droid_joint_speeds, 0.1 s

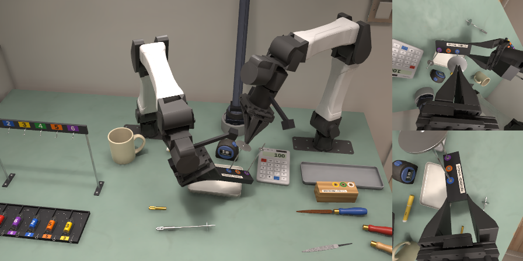R joints 26 20 87 71 68 91, 347 -46 123, -14 35 -93, 91 41 2, 39. L joints 52 -6 96 64 86 -109, 302 35 208, 20 -39 -90, 27 -86 43, 2. Camera 1100 -7 891, -76 -9 -64, -12 99 0

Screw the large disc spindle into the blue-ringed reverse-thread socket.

[0.00, 0.00, 0.00, 0.00, 0.00, 0.03, 0.61, 0.01, 0.24, -0.33, 0.08, 0.00, 1.68, 1.00]
